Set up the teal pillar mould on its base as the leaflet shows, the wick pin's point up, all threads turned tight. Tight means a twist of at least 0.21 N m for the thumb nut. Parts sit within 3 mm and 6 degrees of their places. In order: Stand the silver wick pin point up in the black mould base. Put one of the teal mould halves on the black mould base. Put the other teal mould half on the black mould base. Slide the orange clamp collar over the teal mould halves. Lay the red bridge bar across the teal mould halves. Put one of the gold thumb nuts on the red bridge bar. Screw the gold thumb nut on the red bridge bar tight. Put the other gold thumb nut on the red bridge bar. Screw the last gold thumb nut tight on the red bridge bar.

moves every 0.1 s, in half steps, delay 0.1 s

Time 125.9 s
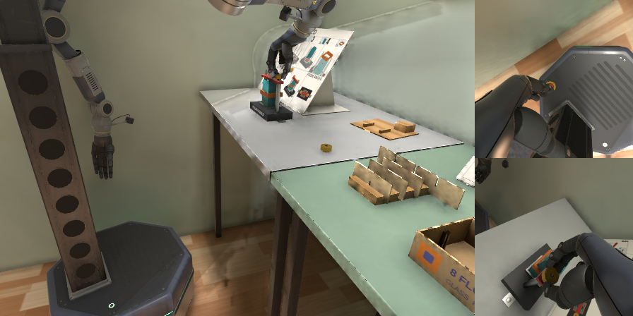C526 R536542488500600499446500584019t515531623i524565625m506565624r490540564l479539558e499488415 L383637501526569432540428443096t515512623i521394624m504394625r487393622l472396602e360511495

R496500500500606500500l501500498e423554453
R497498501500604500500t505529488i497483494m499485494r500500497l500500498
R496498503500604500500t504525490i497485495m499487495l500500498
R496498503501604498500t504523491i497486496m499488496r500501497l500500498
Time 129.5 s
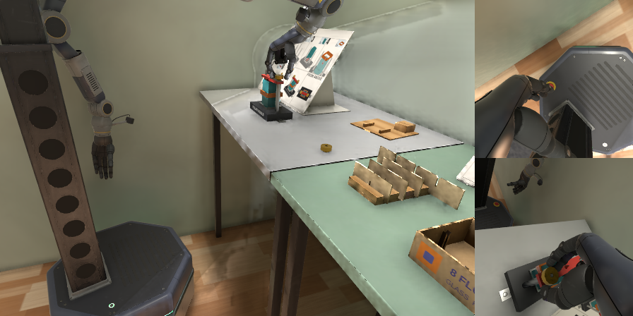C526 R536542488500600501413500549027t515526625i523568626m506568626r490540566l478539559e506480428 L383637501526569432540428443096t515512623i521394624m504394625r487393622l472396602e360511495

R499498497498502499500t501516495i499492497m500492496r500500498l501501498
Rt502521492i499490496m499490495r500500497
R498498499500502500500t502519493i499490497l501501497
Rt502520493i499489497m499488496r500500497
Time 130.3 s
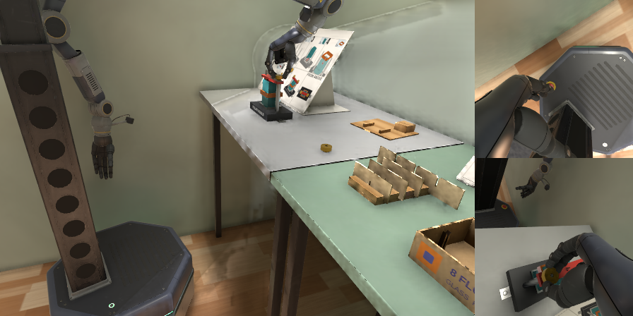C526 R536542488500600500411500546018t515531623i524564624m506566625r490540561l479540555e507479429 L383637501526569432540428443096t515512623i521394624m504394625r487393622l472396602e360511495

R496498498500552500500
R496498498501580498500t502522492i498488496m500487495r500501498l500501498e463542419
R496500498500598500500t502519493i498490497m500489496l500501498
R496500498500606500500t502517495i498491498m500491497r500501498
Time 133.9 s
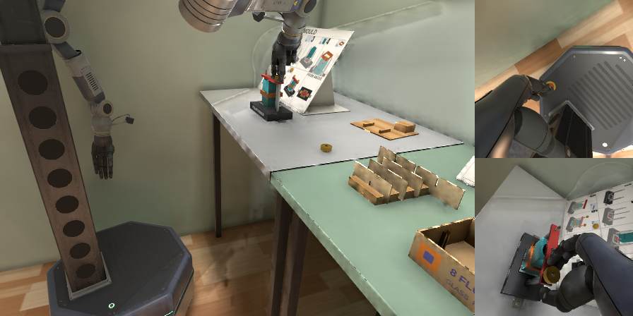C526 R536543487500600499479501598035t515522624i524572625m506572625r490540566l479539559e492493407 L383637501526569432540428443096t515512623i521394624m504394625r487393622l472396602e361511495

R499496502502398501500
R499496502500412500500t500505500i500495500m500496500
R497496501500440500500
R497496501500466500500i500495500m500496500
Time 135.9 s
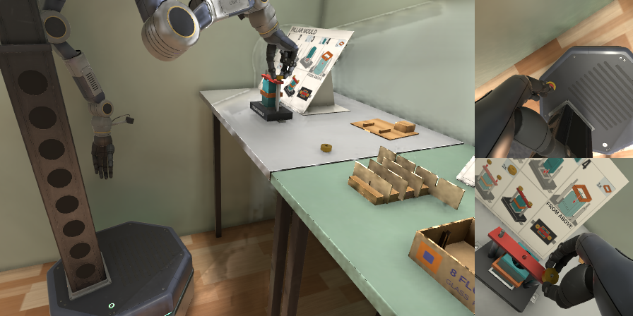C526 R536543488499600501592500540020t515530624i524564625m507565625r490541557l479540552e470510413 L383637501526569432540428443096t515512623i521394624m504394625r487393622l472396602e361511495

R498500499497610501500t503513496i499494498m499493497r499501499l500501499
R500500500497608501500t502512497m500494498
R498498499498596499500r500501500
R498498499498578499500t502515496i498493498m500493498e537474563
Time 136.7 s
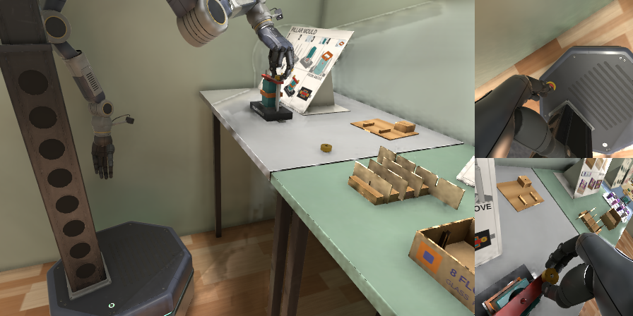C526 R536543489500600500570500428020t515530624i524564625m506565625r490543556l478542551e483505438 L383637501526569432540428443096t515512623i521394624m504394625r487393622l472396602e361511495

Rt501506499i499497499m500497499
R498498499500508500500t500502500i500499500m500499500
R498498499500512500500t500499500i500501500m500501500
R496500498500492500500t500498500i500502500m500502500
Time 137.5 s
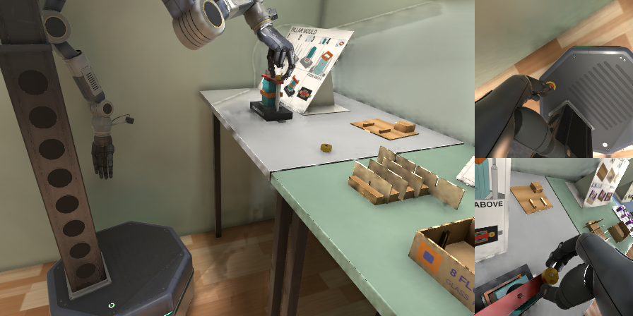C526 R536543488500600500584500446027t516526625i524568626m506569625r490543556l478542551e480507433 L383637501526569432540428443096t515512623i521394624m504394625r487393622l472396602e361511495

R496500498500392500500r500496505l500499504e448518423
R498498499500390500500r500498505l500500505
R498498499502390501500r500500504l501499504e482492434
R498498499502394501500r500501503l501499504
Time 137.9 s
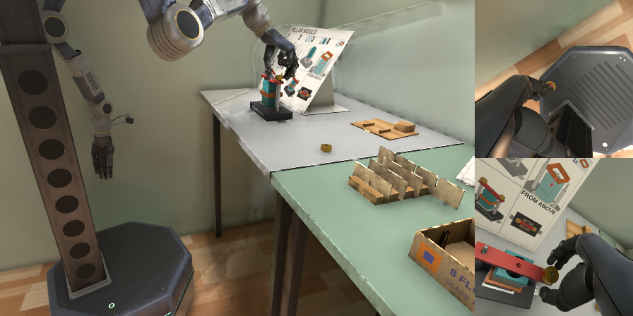C526 R535543488499600499597501525035t515522625i524572626m506572625r490540562l478540555e470510416 L383637501526569432540428443096t515512623i521394624m504394625r487393622l472396602e360511495

R499498497503396499500r500500502
R500500496502396501500r500500502
R502500496500398500500r500500501
R501498498502398501500
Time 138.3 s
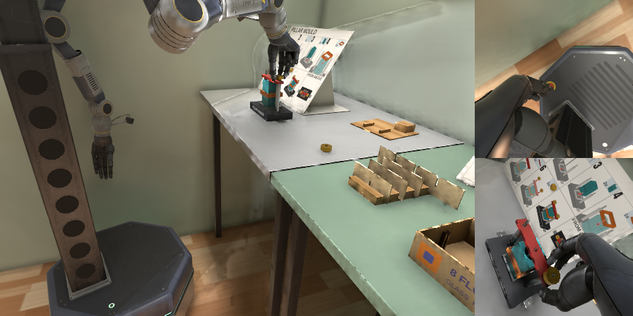C526 R535543488500600499549501587035t516522625i524572626m506572625r490541565l479539559e478503404 L383637501526569432540428443096t515512623i521394624m504394625r487393622l472396602e361511495

R501498498501396503500
R500496500501394503500
R499494502501392503500
R501494503502396501500
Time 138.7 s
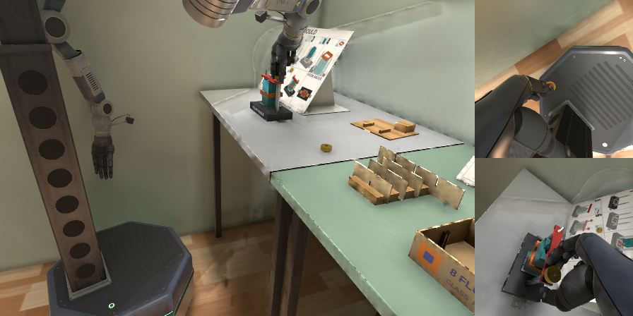C526 R536544487500600499472501596035t516522625i524572626m506572625r490541566l479539559e494491408 L383637501526569432540428443096t515512623i521394624m504394625r487393622l472396602e361511495

R499496502502400501500t499501500i500498500m500499500e560442590
R497496501500420500500t499505500i500494500m500495500
R499494502500448500500
R497496501500474500500t500505500i500494500m500495500
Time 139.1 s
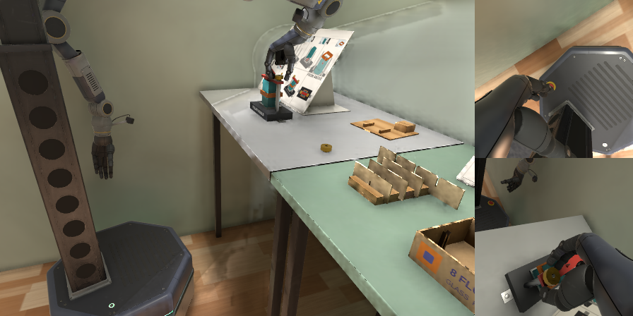C526 R536543488500600500416500554032t515523625i524570626m506571625r490541566l479539559e506479425 L383637501526569432540428443096t515512623i521394624m504394625r487393622l472396602e360511495

R498500499500496500500t500501500i500498500m500499500
R499500497500524500500t501511497i499494498m500495498r500500499l500500499
R498500499501554498500t503525491i498487496m500488495r500500497l500500498
R496500498499578497500t505536484i497482493m499482492l501500497e466538418
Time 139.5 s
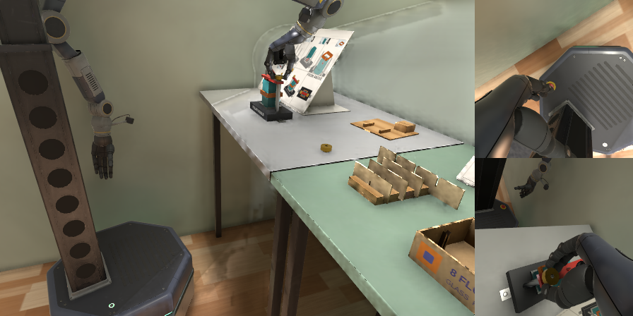C526 R536543488499600500414499550023t515528624i524565625m506567625r490541565l479539559e507479427 L383637501526569432540428443096t515512623i521394624m504394625r487393622l472396602e360511495

R496500498500596500500t505533485m499484493r500500497
R496500498500606500500t505532486m499484493r500500497l501501497
R496500498500610500500t504529488i497483494m500485494e426552428
R496500498500606500500t504526490i498485495m500486495r500500497l500501498
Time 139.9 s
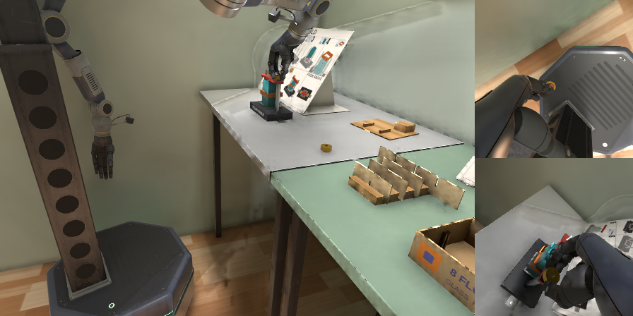C526 R536543488500600500466500594018t515532623i524564625m505565624r490541562l479539556e496489409 L383637501526569432540428443096t515512623i521394624m504394625r487393622l472396602e360511495

R496500498500602500500t503523492i498487496m500488496l500500498
R497500501498600499500t502518494i498490497m501490497r500501497l500500498
R497500501499598497500t502514495i498491497m501492497l500501498
R497498501499600497500t502511497i498493498m501494498r500501498
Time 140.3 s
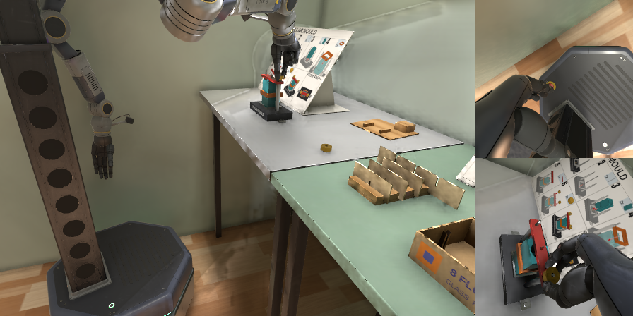C526 R535543488499600500543501590018t515531624i524564625m505565625r490541559l479540553e481500402 L383637501526569432540428443096t515512623i521394624m504394625r487393622l472396602e361511495

R498498499500604500500t502510497r500501498l500501499
R498500499500608500500t502513496i498491497m500492497l500501499e478532567
R498500499498610499500t502516495i498490497m500491497r499501499
R498498499498610499500t502517495i498489497
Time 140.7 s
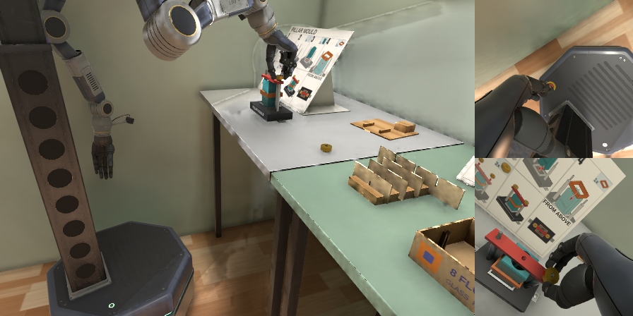C526 R535543488499600501594500534020t515530624i524565625m506566625r490542556l478541551e471509413 L383637501526569432540428443096t515512623i521394624m504394625r487393622l472396602e361511495

R499498497497610501500t502519494i498488497m499490496e553484580
R499498497498604499500
R498498499498590499500t501517495i498489497m500492497
R496498498500572500500t500512497i499494498m500495498
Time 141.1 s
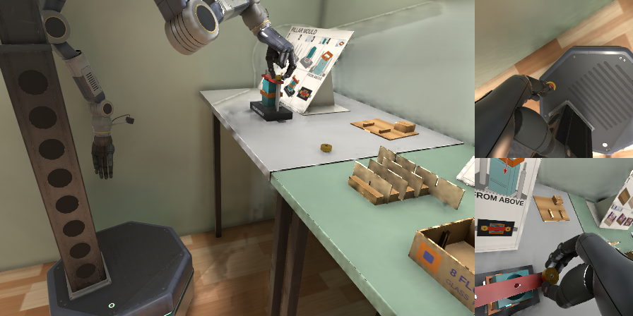C526 R536543488500600501589500454019t516530624i524564625m506564625r490543556l478542551e479507430 L383637501526569432540428443096t515512623i521394624m504394625r487393622l472396602e360511495

R496498498500546500500t500503500i500499500m500499500
Rt500499500i500502500m500501500
R496498498499486502500t500498500i500503500m500502500e502500486
R497500496500456500500t500497500i499503500m500503500
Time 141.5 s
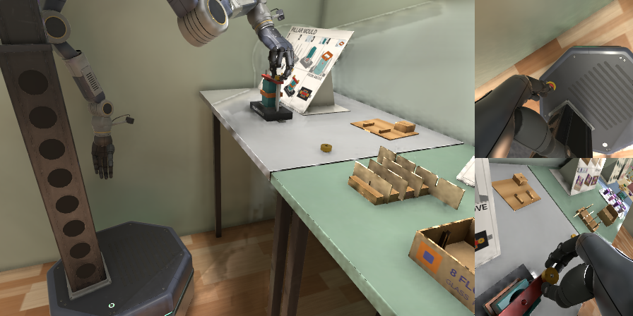C526 R536543489500600500566500425022t516529624i525565626m506566625r490543556l478542551e483504439 L383637501526569432540428443096t515512623i521394624m504394625r487393622l472396602e360511495

R497500496500424500500t500495500i499506500m500505500r500500501l500500501
R496498498500400500500t500495500m500505500r500500503l501498503e457524418
R498498499500392500500t500496500r500499503l500499503
R498500499500392500500r500498506l501498505e451514424
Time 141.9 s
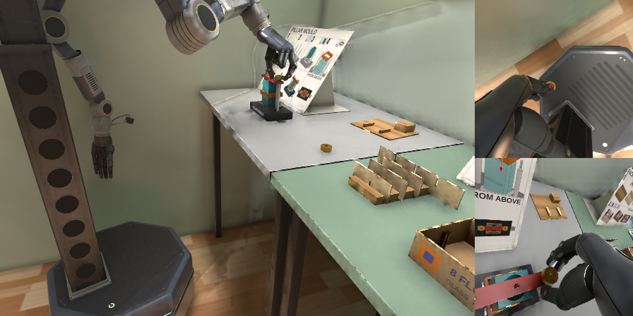C526 R535543488500600500595500469032t515524624i524571626m506571625r490542557l478541552e478508426 L382637501526569432540428443096t515512623i521394624m504394625r487393622l472396602e360511495

R498500499502390501500r500499504l500499503
R498498499502392501500t500499500r500500504e493486430
R498496499503394499500r500500502l500500502
R499500497502396501500r500500502
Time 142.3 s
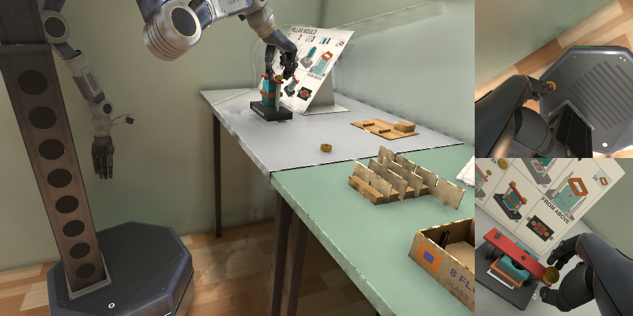C526 R535543488499600499587501550035t515522624i524572626m506572625r490541563l478539556e471509411 L383637501526569432540428443096t515512623i521394624m504394625r487393622l472396602e361511495

R500500496502398501500r500500502
R502498496502400501500r500500502l501500502
R501498498502400501500
R500496500502398501500r500499501
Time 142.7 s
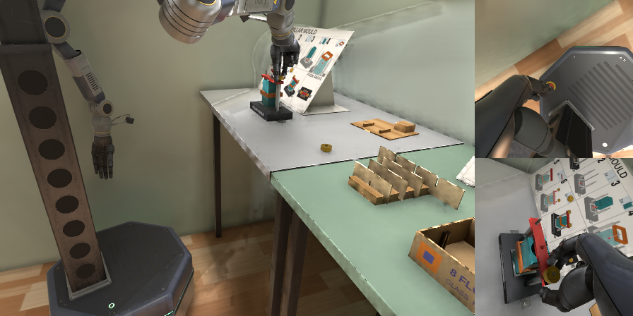C526 R535544487500600499527501596035t515522624i524572626m506572625r490541565l478539558e484497402 L383637501526569432540428443096t515512623i521394624m504394625r487393622l472396602e361511495

R499496502502396501500
R501496503502394501500
R501496503500396500500e569440588
R499496502500402500500t500502500i500496500m501498500
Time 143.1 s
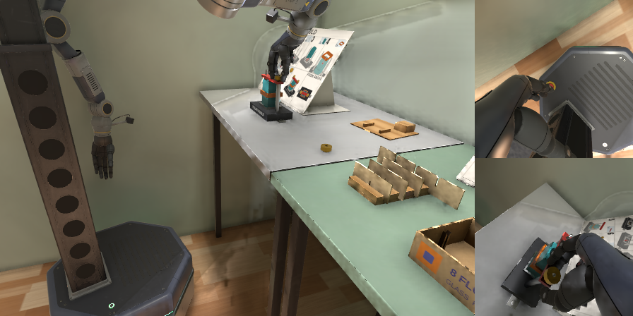C526 R536544487500600500450500587035t515522624i524572626m506572625r490540566l479539560e499487412 L383637501526569432540428443096t515512623i521394624m504394625r487393622l472396602e361511495

R497496501500426500500t500505500i500494500m501495500
R497496501500454500500i500494500
R498496499500478500500t500504500i500495500m500495500
R498498499500498500500t500504500m500496500
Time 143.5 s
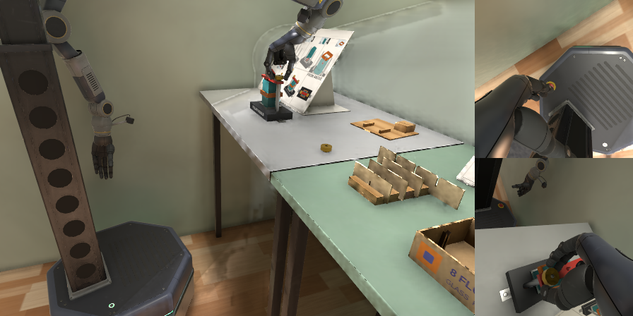C526 R536543488500600500411500546027t515526624i524567626m507568625r490540566l479539560e507478428 L383637501526569432540428443096t515512623i521394624m504394625r487393622l472396602e361511495

R498500499t500502499i500497499m500499499
Rt501515495i499491497m499493497r500500498l500500498
Rt503528490i498485495m499487495r500500497
Rt503531487i497484494m499484493l501500497
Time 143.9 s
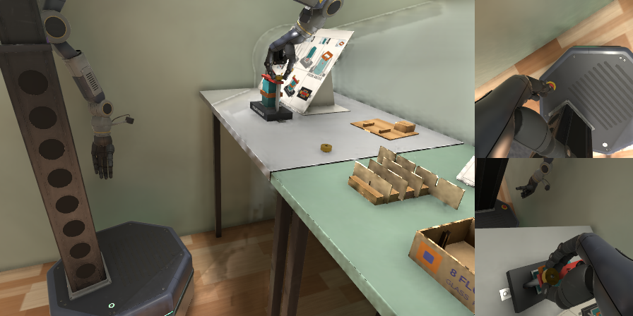C526 R536543488500600500411499545020t515529624i524563625m506566625r490540566l479539559e507478429 L383637501526569432540428443096t515512623i521394624m504394625r487393622l472396602e361511495

R498498499500504500500t502523492i498488496m500488496r500500497
R498498499500526500500t501521493i498489497m500489496r500500497l501501498
R498498499501556498500t501518494i499491497m500490496l501500498e483524437
R496500498499582497500t501516495i499492497m499492497r500500497l500500498
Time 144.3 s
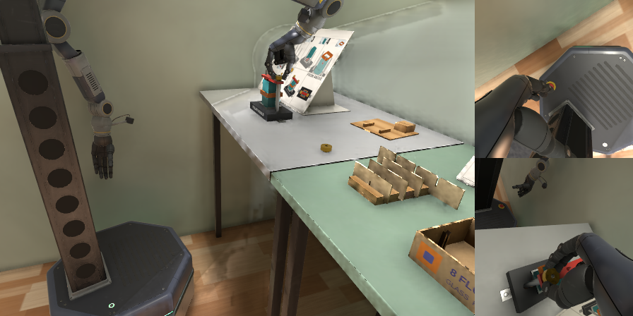C526 R536543488499600500415499553018t515531624i524562625m507565625r490540562l479540556e506479426 L383637501526569432540428443096t515512623i521394624m504394625r487393622l472396602e361511495

R496500498498600499500t501515495l500500498
R499500497500608500500t502514496i498493498r500501497l500500498e433552416
R499502497501608498500l500501498
R499500497501604498500r500501498l500501498
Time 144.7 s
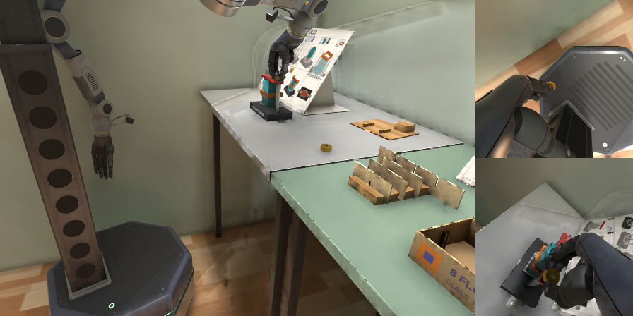C526 R535543488500600499470501595018t515531623i524562625m506566625r490540559l479540554e496489408 L383637501526569432540428443096t515512623i521394624m504394625r487393622l472396602e360511495

R499500497500600500500r500501498
R498502499500596500500
R498500499501594498500
R501500498501596498500t501513496r500502499l500501499
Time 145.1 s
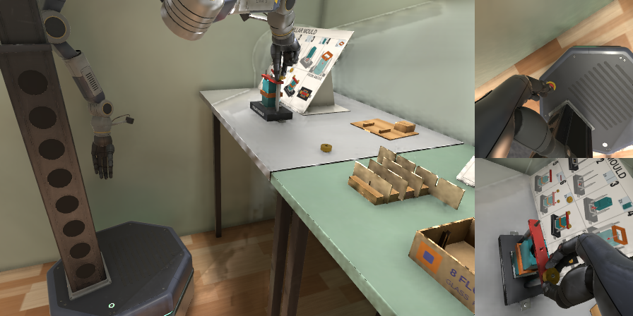C526 R535543488499600500544500590019t515531624i523563625m506566625r490541557l478541552e481499401 L383637501526569432540428443096t515512623i521394624m504394625r487393622l472396602e361511495

R501500498498602499500e459546556
R499500497497608501500
R499500497498610499500e506516571
R499500497498610499500
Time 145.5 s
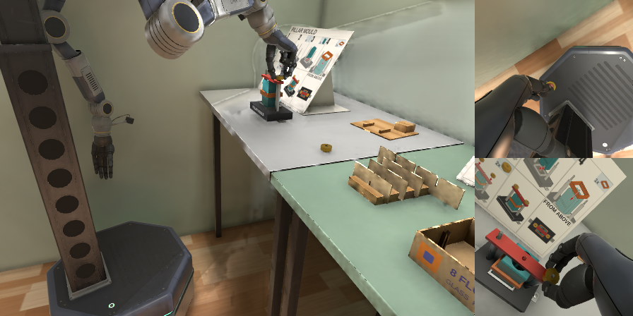C526 R535543489499600501594501534019t516531624i523563625m506565625r490543556l478542551e472509412 L383637501526569432540428443096t515512623i521394624m504394625r487393622l472396602e361511495

R500500496498610499500
R500500496498604499500e551478584
R499498497498590499500
R497498496499572502500t499509497i499495498m500495498
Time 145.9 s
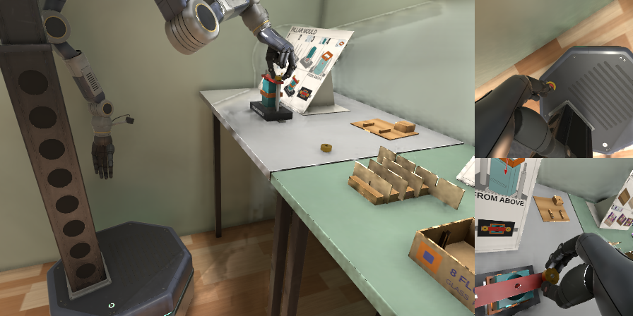C526 R536543489500600501589500454019t516530624i523563625m506565625r490543556l478542551e480507430 L383637501526569432540428443096t515512623i521394624m504394625r487393622l472396602e361511495

R497498496499546502500t500502500i500499500m500499500
Rt500499500i500502500m500501500
R495498497500486500500t500498500i500503500m500503500
R496500498502456501500t500498500i500504500m500504500
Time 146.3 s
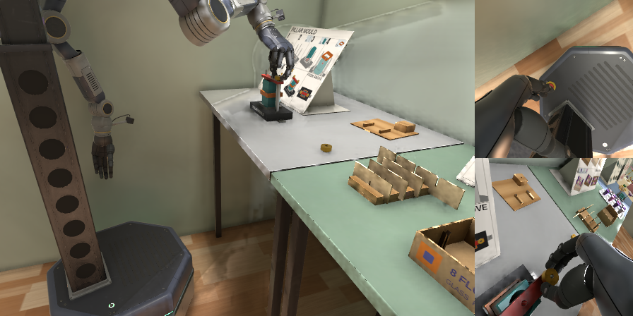C526 R536543488500600500567500425021t516528624i524564625m506565625r490543556l478542551e484504439 L383637501526569432540428443096t515512623i521394624m504394625r487393622l472396602e360511495

R497502496501424503500t500496500i500507500m500506500r500500501l500500501e476518434
R499500497500400500500t499495500i500506500m500504500r500498504l500498504
R498500499500392500500r500499503l500499503e451520415
R496500500500390500500r500498506l501498505
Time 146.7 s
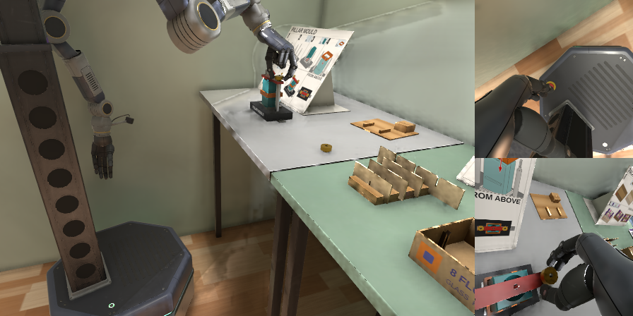C526 R536543488499600500595501469032t516524624i524571625m506571625r490542557l478541552e478508426 L382637501526569432540428443096t515512623i521394624m504394625r487393622l472396602e360511495

R497498501501390498500t499499500l500500503e468500426
R498498499503392499500r500500504l500500503
R499498497502396501500r500500502l500500502e526464430
R501498498502400501500r500500502
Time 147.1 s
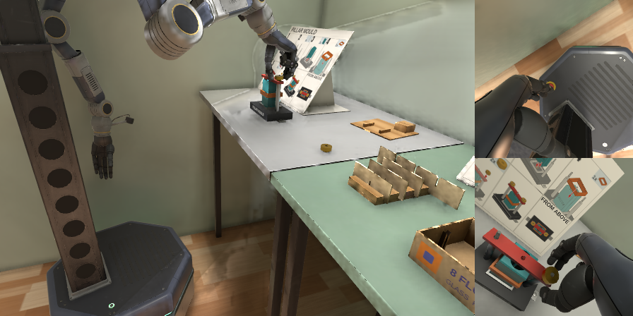C526 R535544488500600499587501549035t515522624i524572625m506571625r490541563l478540557e472508410 L383637501526569432540428443096t515512623i521394624m504394625r487393622l472396602e361511495

R501500498502402501500l501499502
R501500498502404501500m500501500r500500502
R501498498502404501500
R500498500502404501500
